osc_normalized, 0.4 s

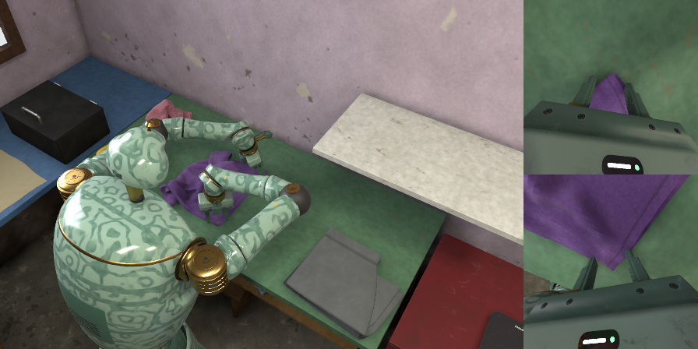R 406 -18 18, 2 4 -100, 71 -70 -1, 51. L 681 -12 22, 26 -24 -94, -66 -75 0, 51. Base. Camera -346 -727 1296, 57 40 -72, 57 -82 0

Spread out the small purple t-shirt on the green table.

[0.001, 0.001, -0.016, 0.000, 0.000, 0.000, 0.08, 0.003, 0.000, -0.021, 0.000, 0.000, 0.000, 0.08, 0.000, 0.000, 0.000]
